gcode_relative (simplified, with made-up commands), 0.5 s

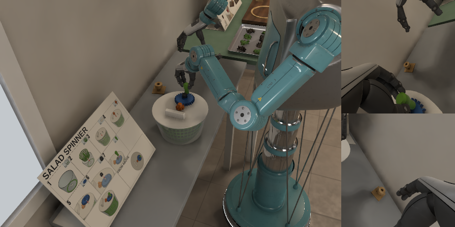R 395 -251 217, 0 0 -100, 100 0 0, 94, tips 15 -8 124, 24 101 126, 6 101 125. L 419 -15 188, -1 -2 -100, -71 71 0, 18, tips 15 -30 124, 23 -63 125, 7 -63 125. Base. Camera 371 1077 1006, 8 -74 -66, -100 -6 -6

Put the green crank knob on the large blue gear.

T1 G91 G1 X0.0 Y0.0 Z0.0 A0.0 B0.0 C0.0 S93.7
T2 G91 G1 X0.5 Y0.0 Z-5.1 A0.0 B0.0 C0.0 S4.5
T2 M100 (thumb) -1.7 18.1 5.8
T2 M100 (index) 1.4 -7.8 2.6
T2 M100 (middle) 0.5 -8.5 3.7
